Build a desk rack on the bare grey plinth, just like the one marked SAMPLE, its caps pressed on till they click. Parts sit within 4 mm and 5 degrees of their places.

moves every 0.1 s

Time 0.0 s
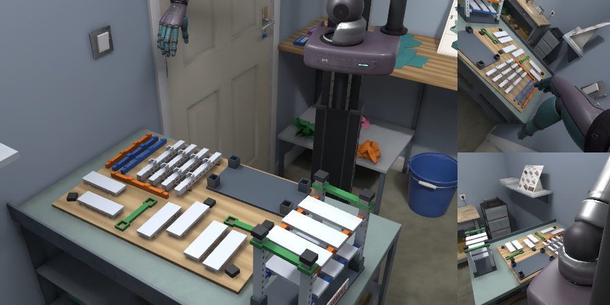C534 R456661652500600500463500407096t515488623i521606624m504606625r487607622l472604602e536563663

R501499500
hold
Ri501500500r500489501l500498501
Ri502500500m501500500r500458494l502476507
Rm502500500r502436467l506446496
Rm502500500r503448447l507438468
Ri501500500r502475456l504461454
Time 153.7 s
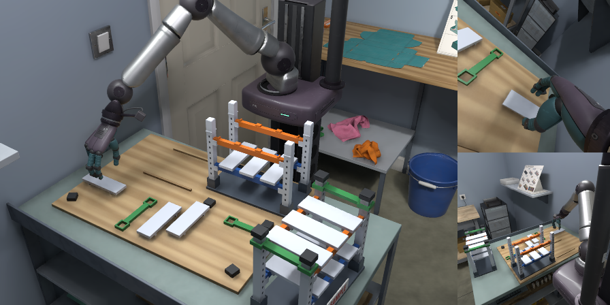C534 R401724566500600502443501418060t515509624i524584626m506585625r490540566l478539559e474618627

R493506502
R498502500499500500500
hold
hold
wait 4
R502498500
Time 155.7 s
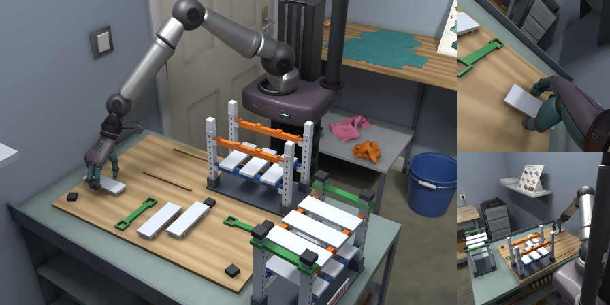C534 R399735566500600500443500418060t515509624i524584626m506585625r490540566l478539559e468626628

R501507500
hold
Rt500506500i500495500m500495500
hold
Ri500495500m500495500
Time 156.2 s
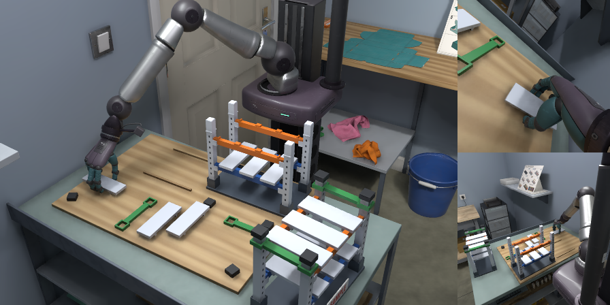C534 R399737566500600500443500418051t515514624i524580626m506580625r490540566l478539559e467627628

Rt500504500i500495500m500495500
Rt500504500i500495500m500495500
Ri500495500m500495500
Rt500499500i500499500m500499500
Rt500506499i500498499m500498499r500500499l501500499
Rt501512498i499495499m500496498r500500497l501500497
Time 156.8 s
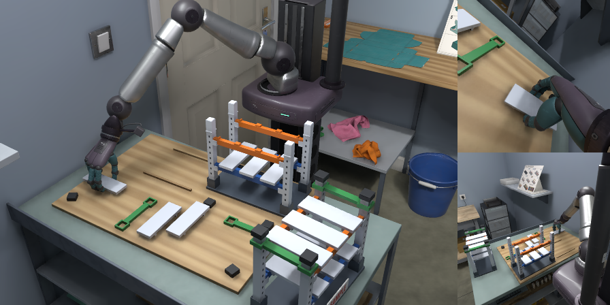C534 R399737566500600500443500418045t515516624i524576625m506576625r490540566l479539559e467627628

Rt501516498i499494499m500494498
R501498501t501514498i499493499r500500497
R502490500t501514498i499492499m500493499r500500497l501500498
R503480500500499500500l501500498
R507466497500497500500r500500497l500500498
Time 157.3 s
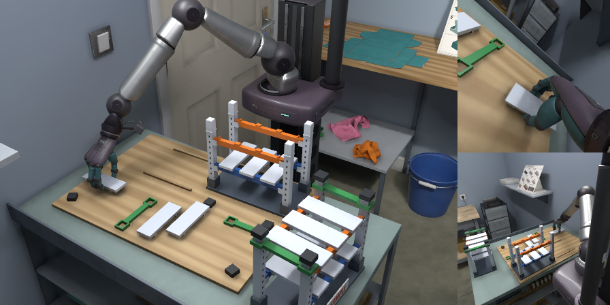C534 R399735566500600500443500417043t515517624i523576625m506576625r490540561l479539555e468626628

R513454495501494499500r500500497l500500498
R524446489502488498500
R533442484504483497500r500501497l500501498
R542443480504479496500
R548444478504478496500
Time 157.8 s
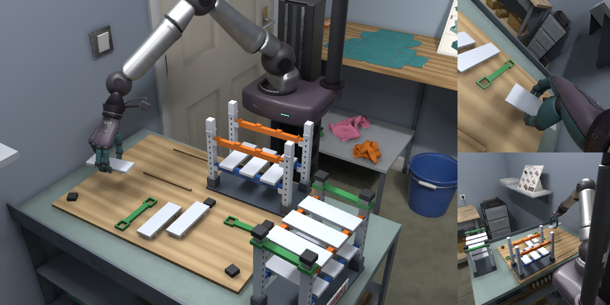C534 R410714561502600504460504409043t515517624i523576625m506576625r490541557l479540552e477614628

R552448477503478496500i500492499r499501499l500501499
R555450476502478497500
R558454476501478498500
R560456476500477498500r500502499l500501499
R561458478499478499500
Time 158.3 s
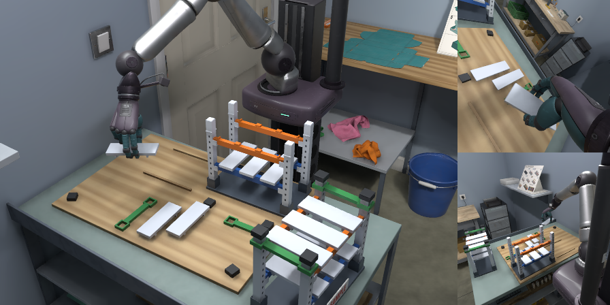C534 R431696552504600507488507401043t515517624i524575625m507576625r490542556l478542551e487604629

R563459479499477499500
R564460481498477500500
R566462483498477500500
R567464487498476501500
R569466490497476501500
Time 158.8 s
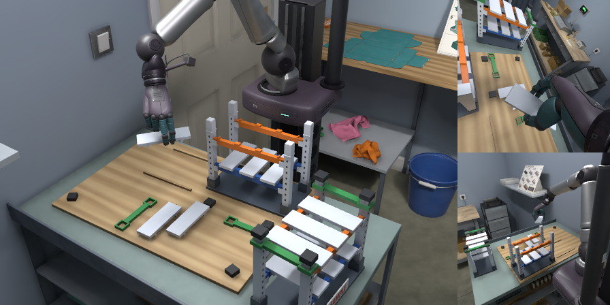C534 R453682545502600506516505401043t515517624i524575625m507576625r490543556l478542551e498597632

R570469495497475501500
R570472501497475501500
R568478508498474501500
R565483514498474501500
R561492522498473501500
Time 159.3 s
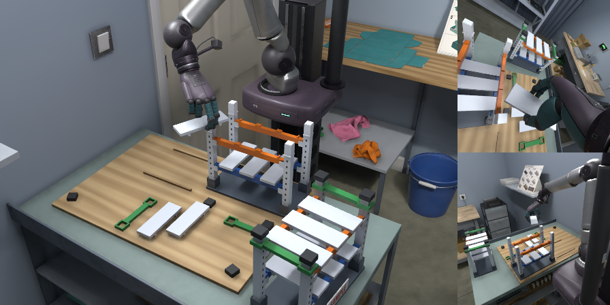C534 R482672546498600502551503414043t515517624i524575625m507576625r490543556l478542551e510591637

R557501529498473500500
R552513537499474499500
R546523543499475498500
R537530544500478498500
R530531541500481497500
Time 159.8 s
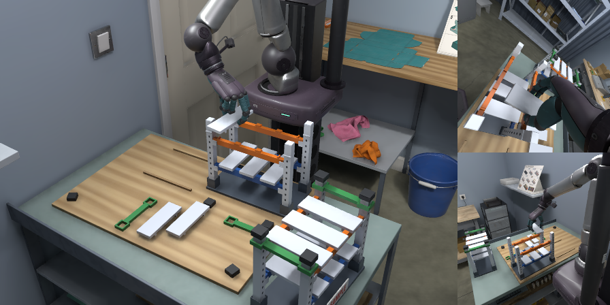C534 R500678560498600499576501435043t515517624i524575625m507576625r490543556l478542551e519588642

R521526532501486498500
R514519523501490498500
R508511514
R504506509
R502502505500499500500
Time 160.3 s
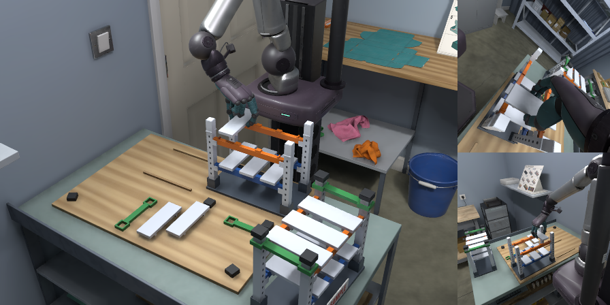C534 R505685567500600500583500444043t515517624i524575625m507576625r490543556l478542551e520587643

R501501503500499500500
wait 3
R500499501
hold
hold
R499499502
hold
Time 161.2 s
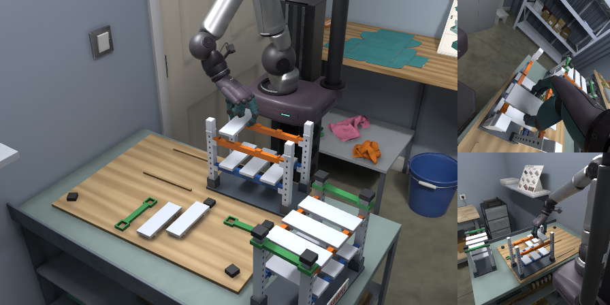C534 R505685568500600500583500445043t515517624i524575625m507576625r490543556l478542551e520587643

hold
hold
hold
R500504501498500501500
R500508501497501502500
R500512501
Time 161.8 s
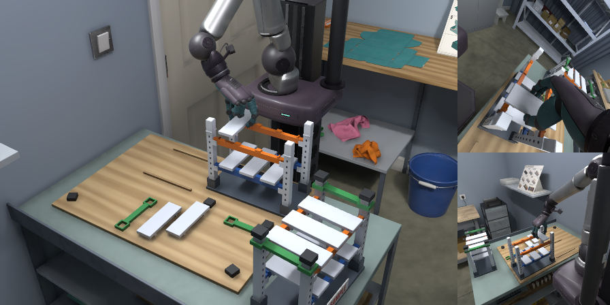C534 R504685568500600499583500445043t515517624i524575625m507576625r490543556l478542551e520587643

R500513501
R500514501499500501500
R500513501
R500510501
R500506501
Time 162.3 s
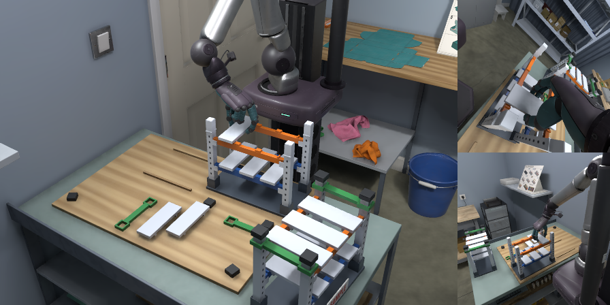C534 R504691568498600497583500444043t515517624i524575625m507576625r490543556l478542551e517588643

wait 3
Rt501511498i499494499m500494498
Rt500504500i500498500m500498500
Rt500499500i500501500m500501500
Rt500497500i500503500m500504500
Rt500495500i500505500m500505500
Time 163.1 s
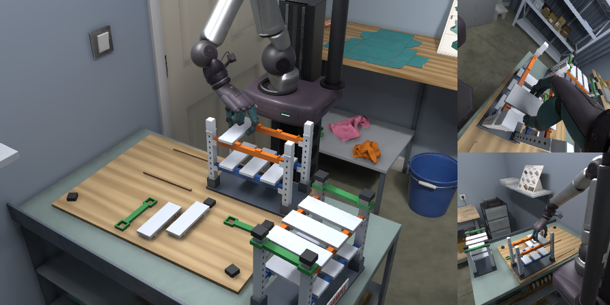C534 R504692568498600497583500444048t515515624i524578625m507578625r490543556l478542551e516588643

Rt500495500i500506500m500505500r500498504l500498504
Rt500497500i500504500r500499503l500499503
Rr500498507l501498506
R500499501r500500504l500500503
R501492501r500500504l500500503
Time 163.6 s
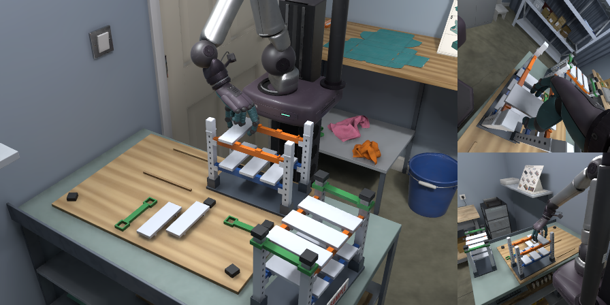C534 R504692568498600497583500444056t515511624i524582625m507582625r490541562l478540556e516588643

R501483500t500501500r500500502l500500502
R500474494499500500500r500500502
R497470484
R492476468498501499500r500500502l501500501
R486485453497501499500r500499501
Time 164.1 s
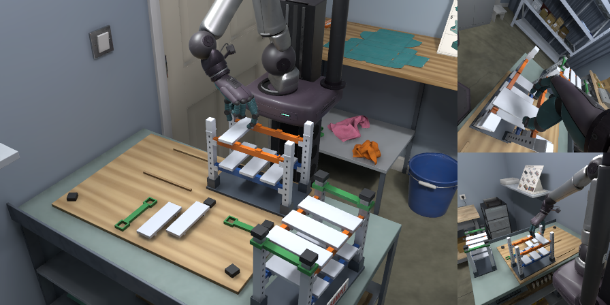C534 R504684564498600496583500444055t515512624i524582625m507582625r490541565l478540558e519587643

R478499444497501498500r500499501
R470510441l500499501
R464523445499501499500
R460533451500501500500
R458541459502501501500
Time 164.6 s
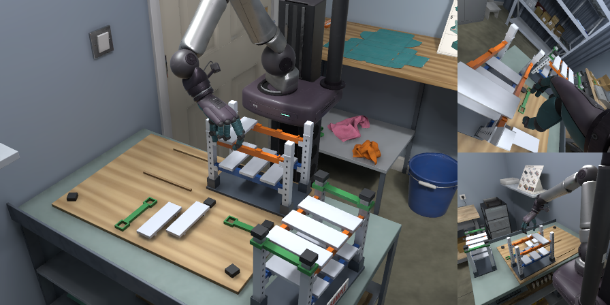C534 R491689540500600495582497443055t515512624i524582625m507582625r490540566l478539560e498597630

R457546465503500501500
R458551470503500502500
R459554472503499502500
R461556474503499503500
R463555475503499503500
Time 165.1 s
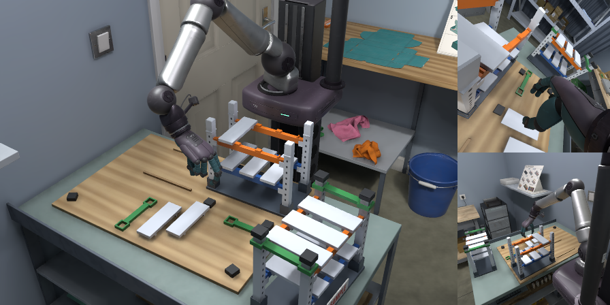C534 R477707529499600499582500443055t515512624i524582625m507582625r490540566l478539560e483614615

R467552478503499503500
R472546482
R479535487501500502500
R486524491501500502500
R492514495
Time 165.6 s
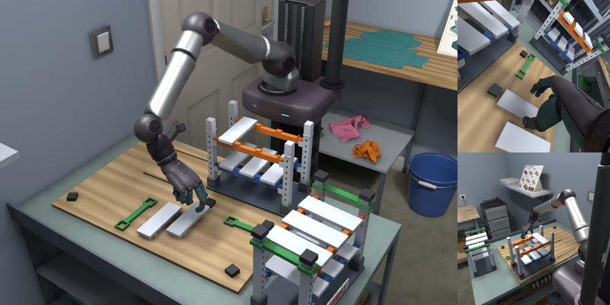C534 R466724522496600502583505444055t515512624i524582625m507582625r490540566l478539560e477629604

R496507497
hold
hold
hold
hold
R500507501
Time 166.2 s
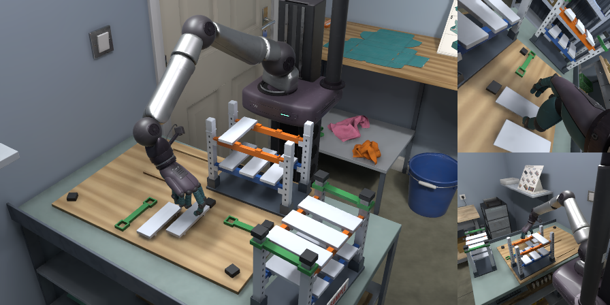C534 R465726521495600503583505444055t515512624i524582625m507582625r490540566l478539560e476631603

R500515501
R500523501
R500526501e497514492
R500524501
R501521501
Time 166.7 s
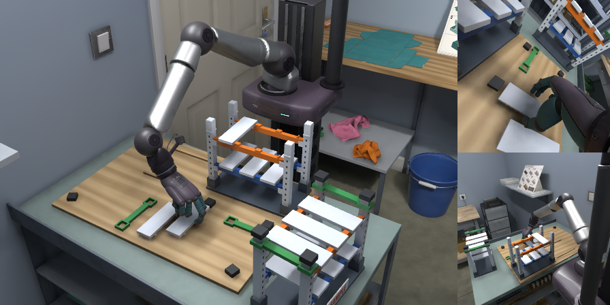C534 R465734521495600503583505444055t515512624i524582625m507582625r490540566l478539560e475635601

R501513501
R501507501
hold
hold
Rt500505500i500495500m500495500
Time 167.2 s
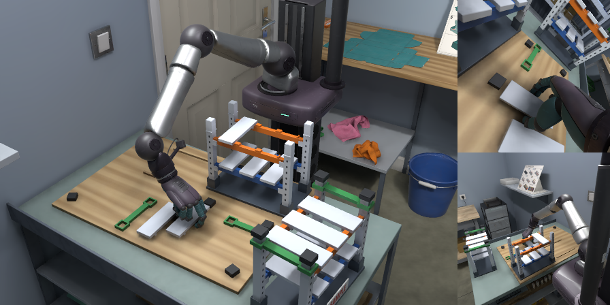C534 R465737521495600503583505444055t515512624i524582625m507582625r490540566l478539560e475637600

hold
Rt500505500i500495500m500495500
Rt500504500i500495500m500495500
Rt500499500i500495500m500494500
Rt500503500i499499500m500498500
Rt500509499i499498500m499497499r500500498l501500498
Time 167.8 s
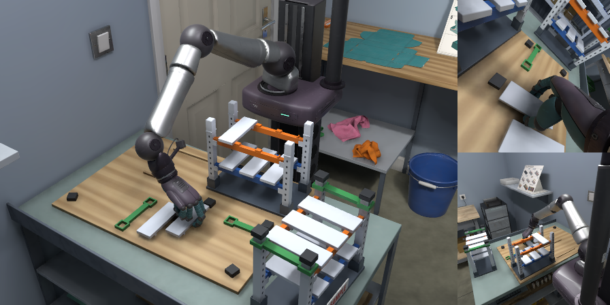C534 R465737521495600503583505444046t515514624i524575626m507575626r490540566l478539560e475637600

Rt501517498i499496499m499496498r500500497
R500498501i500494499m500495498l501501497
R501490501t501516498i500492499m500492498r500500497
R501479501r500500497l501500497
R505463500500500499500i499491499l500500498
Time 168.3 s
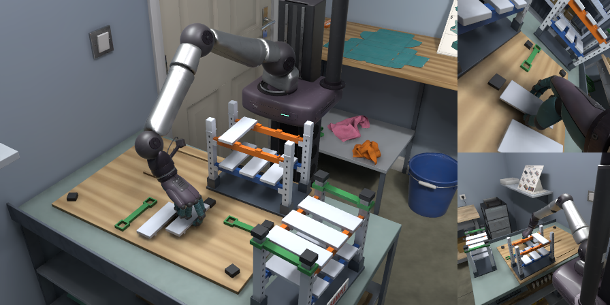C534 R465735521495600503583505444043t515518625i524576626m506576625r490540562l479540556e475636600

R509450499500501498500t501515497r500500497l500500498
R517438497500501497500l500500498
R524432496501502497500
R531430497501501497500r500501498l500501498
R536430499501501498500
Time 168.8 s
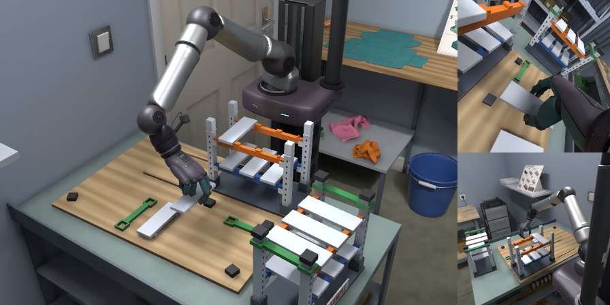C534 R470716520498600503582503443043t515518624i524576626m506576625r490540559l479540553e481623604

R541432505
R545436512r500501498l500501499
R549443522500500501500
R552451532
R554462542r499501499
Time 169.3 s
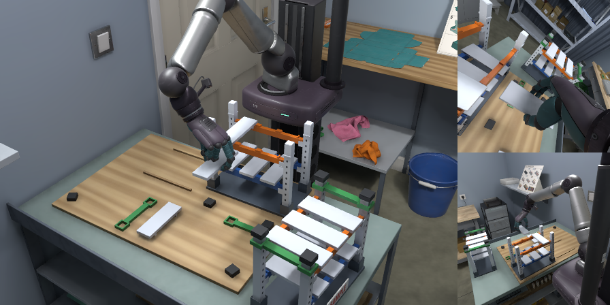C534 R488689525498600503582503443043t515518624i524576626m506576625r490542556l478541551e493606614

R554472550
R553483555
R552492558500499500500
R547501555500499501500
R541507550500498501500
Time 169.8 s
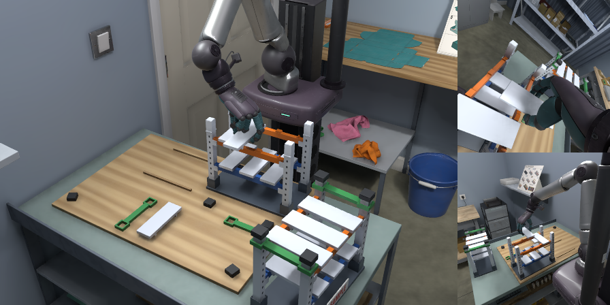C534 R508682545497600503582504443043t515518624i524576626m506576625r490542556l478541551e510591631

R531508539
R522507528500499501500
R513504517
R507502510
hold
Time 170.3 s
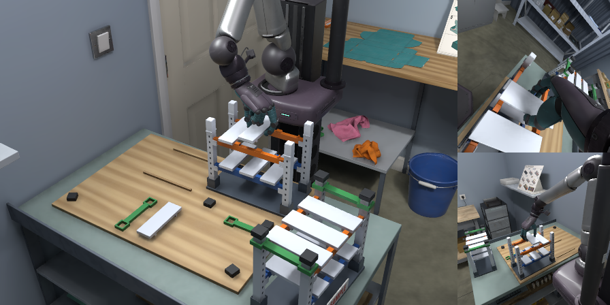C534 R517685555496600503583505444043t515518624i524576626m506576625r490542556l478541551e520588638

hold
hold
hold
R500504502500499500500
R500508502
R500512502
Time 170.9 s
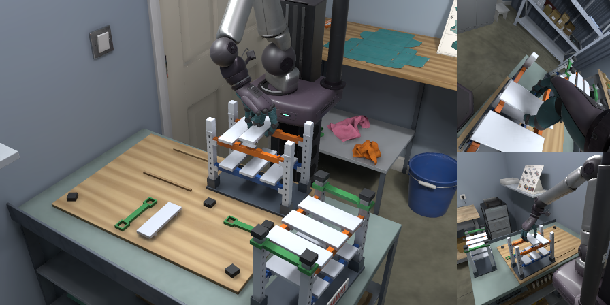C534 R517686556496600503583505445043t515518624i524576626m506576625r490542556l478541551e520588638

R500514501
R500514501
R500513501
R500509501
R500506501
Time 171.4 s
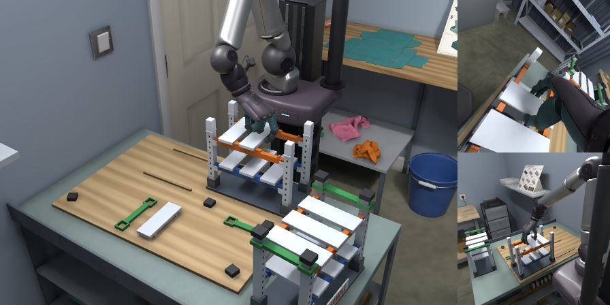C534 R517691556496600503583505445043t515518624i524576626m506576625r490542556l478541551e516589636

hold
hold
Rt500515497r500501500
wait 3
Rt500511498i500494499m500494499
Rt500504500i500498500m500498500
Rt500499500i500501500m500501500
Rt500497500i500504500m500503500
Rt500495500i500505500m500505500
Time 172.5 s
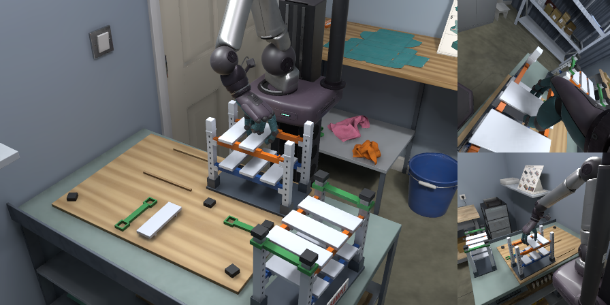C534 R517692556496600503583505445047t515515624i524577626m506577626r490543556l478541551e516589636

Rt500495500i500506500m500506500r500498503l500499502
Rt500497500i500503500m500503500r500497504l501498506
Rr500499505
R501498502r500500503l500499502
R501491501r500500502l500500502
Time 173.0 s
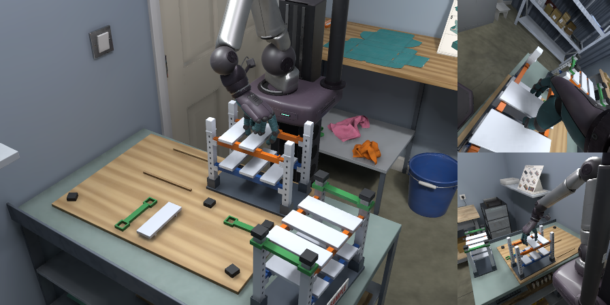C534 R517692556496600503583505445056t515511624i524582626m506582626r490541561l479539557e516589636

R500483500t500498500i500502500m500503500r500500502
R494475497499499500500l501499502
R484471492498499499500r500500502l501500502
R469476484497498498500r500500502
R454485477497498496500r500500502
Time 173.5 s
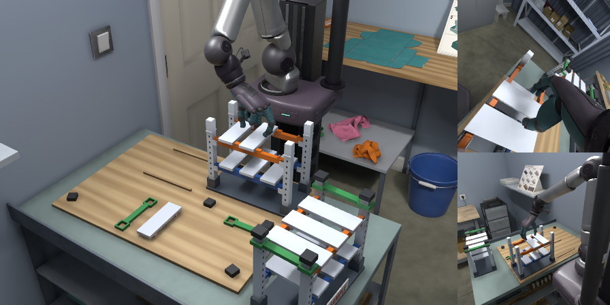C534 R512683553497600501584503446060t515509624i524584626m506585626r490541564l479539559e517588637

R443498472497498496500r500500502
R438509470497499496500
R438519471498500496500
R439527472498501497500
R441533475499501498500
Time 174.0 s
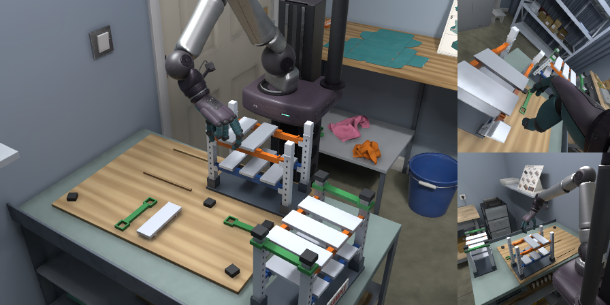C534 R489688541503600498585496447060t515509624i524584626m506585626r490541566l479539559e497598627

R442537477499501499500e457540469
R444541479500501499500
R446543480
R447545481501501501500
R448547482
